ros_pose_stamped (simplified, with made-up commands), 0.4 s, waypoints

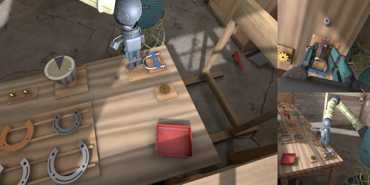R 620 -149 937, 0 0 -100, -99 -11 0, 42. Base. Camera 1060 -191 1452, -46 6 -88, 20 98 -4
pose: {position: {x: 0.6201, y: -0.1487, z: 0.9373}, orientation: {x: 0.745, y: -0.667, z: 0.003, w: 0.000}}
gripper: {position: 0.0417}
base: {forward: 0.0000, left: 0.0000, turn_left: 0.000}

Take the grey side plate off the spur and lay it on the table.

pose: {position: {x: 0.6193, y: -0.1424, z: 0.9153}, orientation: {x: 0.726, y: -0.687, z: 0.002, w: 0.000}}
base: {forward: 0.0000, left: 0.0000, turn_left: -0.001}
